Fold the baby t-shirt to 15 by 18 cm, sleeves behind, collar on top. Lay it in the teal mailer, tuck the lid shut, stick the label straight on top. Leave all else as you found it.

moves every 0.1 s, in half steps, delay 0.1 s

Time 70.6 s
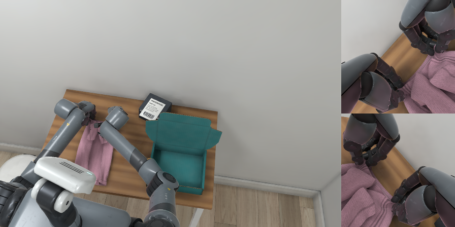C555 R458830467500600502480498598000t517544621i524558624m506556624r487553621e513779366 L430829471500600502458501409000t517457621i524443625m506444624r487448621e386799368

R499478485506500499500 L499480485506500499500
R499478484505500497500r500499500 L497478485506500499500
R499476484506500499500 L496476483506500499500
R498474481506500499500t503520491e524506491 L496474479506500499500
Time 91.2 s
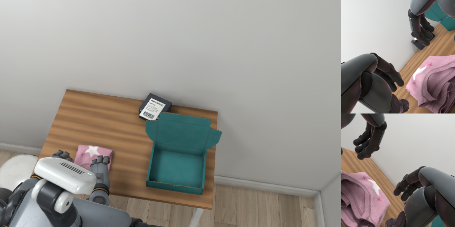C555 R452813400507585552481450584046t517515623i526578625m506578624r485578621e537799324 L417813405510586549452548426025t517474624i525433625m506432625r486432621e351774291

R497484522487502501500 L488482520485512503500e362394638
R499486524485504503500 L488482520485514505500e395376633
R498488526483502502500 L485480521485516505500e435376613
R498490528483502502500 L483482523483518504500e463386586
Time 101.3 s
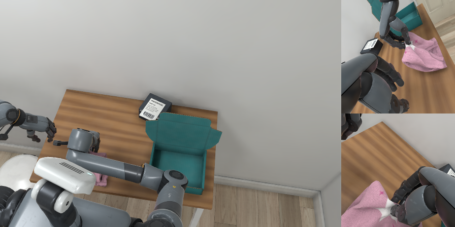C555 R439806416498599485511515598000t517540622i524556625m506557624r487551621e521775368 L395798425500600500403500477025t517474624i525433625m506432625r486432621e330721349

R497470475507498497500e505490505
R497468477508498500500e503494503
R500466482510498500500
R501464486511496498500
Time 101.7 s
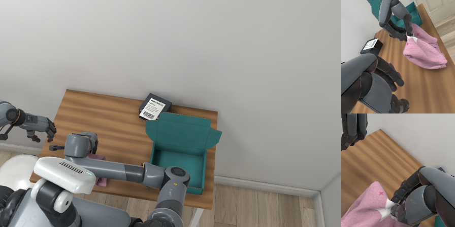C555 R438798410499600493510507599000t517540622i524556625m506557624r487551621e523772369 L395798425500600500403500477025t517474624i525433625m506432625r486432621e330720349

R500464490509496498500
R501464496508496500500
R505464497510492500500
R509464498511490498500
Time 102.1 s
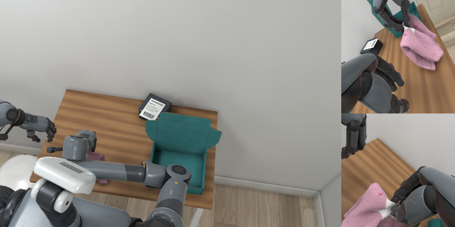C555 R439791409500600499507501600000t517540622i524556625m506557624r487551621e523770370 L395798425500600500403500477025t517474624i525433625m506432625r486432621e330720349

R513466499509488498500
R516468501508486500500
R518468504508484502500
R518470504508484502500
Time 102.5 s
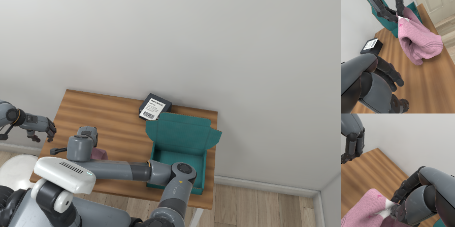C555 R442783410500600507495493600000t517540622i524556625m506557624r487551621e529767370 L395798425500600500403500477025t517474624i525433625m506432625r486432621e330720349

R520474504508484500500e534484495
R517474506508484500500e534484495
R515476507506486501500e530488494
R515482507506490501500
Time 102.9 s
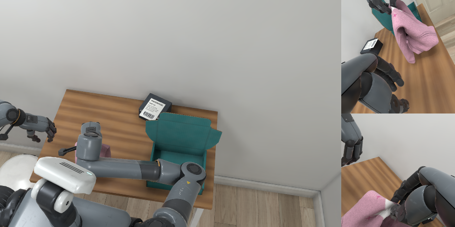C555 R445778411498599512485488598000t517540622i524556625m506557624r487551621e535764370 L396798425500600500403500477025t517474624i525433625m506432625r486432621e330720349

R509490504504494501500
hold
hold
hold
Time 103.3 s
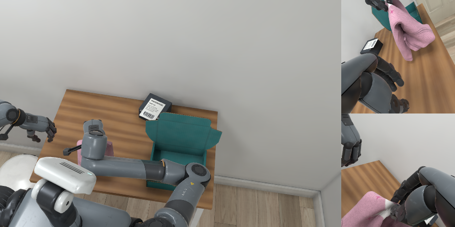C555 R447776412497599514481486597000t517540622i524556625m506557624r487551621e538763368 L396798425500600500403500477025t517474624i525433625m506432625r486432621e330721349

hold
hold
hold
hold
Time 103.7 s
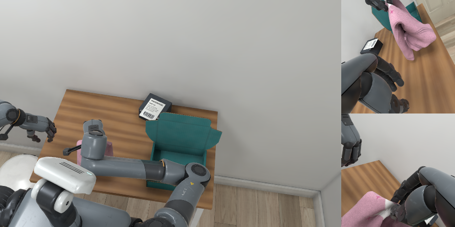C555 R447776412497599514481486597000t517540622i524556625m506557624r487551621e538763368 L395798425500600500403500477025t517474624i525433625m506432625r486432621e330721349

hold
hold
hold
hold
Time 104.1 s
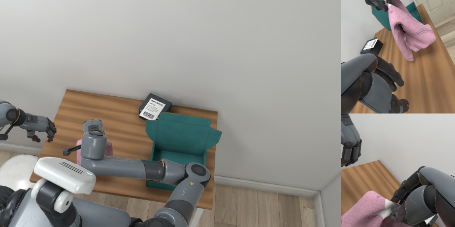C555 R447776412497599514481486597000t517540622i524556625m506557624r487551621e538763368 L395798425500600500403500477025t517474624i525433625m506432625r486432621e330721349

hold
hold
hold
hold
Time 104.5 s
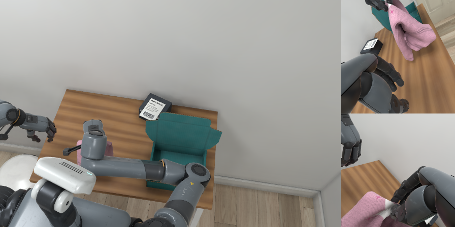C555 R447776412497599514481486597000t517540622i524556625m506557624r487551621e538763368 L395798425500600500403500477025t517474624i525433625m506432625r486432621e330721349

hold
hold
hold
hold
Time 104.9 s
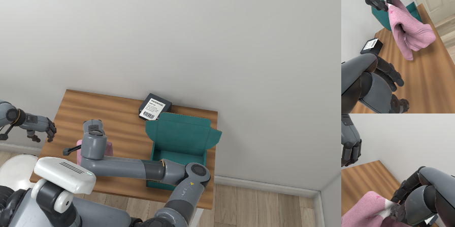C555 R447776412497599514481486597000t517540622i524556625m506557624r487551621e538763368 L395798425500600500403500477025t517474624i525433625m506432625r486432621e330721349

hold
hold
hold
hold
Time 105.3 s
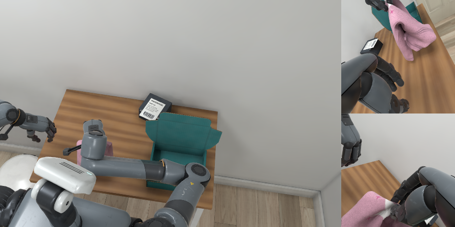C555 R447776412497599514481486597000t517540622i524556625m506557624r487551621e538763368 L395798425500600500403500477025t517474624i525433625m506432625r486432621e330721349

hold
hold
hold
hold
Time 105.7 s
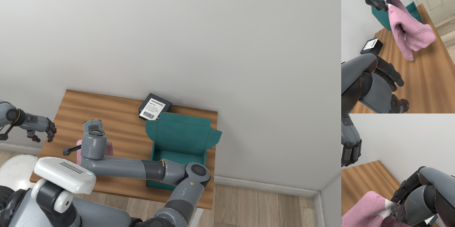C555 R447776412497599514481486597000t517540622i524556625m506557624r487551621e538763368 L395798425500600500403500477025t517474624i525433625m506432625r486432621e330721349

hold
hold
hold
Le497514497
Le492536492
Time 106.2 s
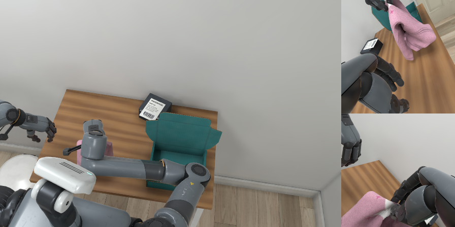C555 R447776412497599514481486597000t517540622i524556625m506557624r487551621e538763368 L395798425500600500403500477025t517474624i525433625m506432625r486432621e330721349

Le488554487
Le490564488
Re498502500 Le494574489
Le499582487
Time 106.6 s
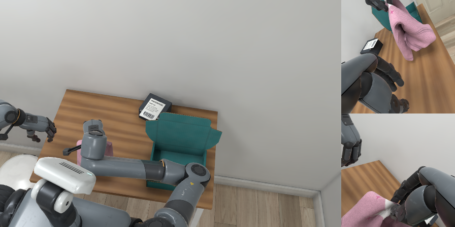C555 R447776412497599514481486597000t517540622i524556625m506557624r487551621e538764368 L395798425500600500403500477025t517474624i525433625m506432625r486432621e327736346

Le505584489
R500500500 Le512588492
Le518588494
L500498500e525588497
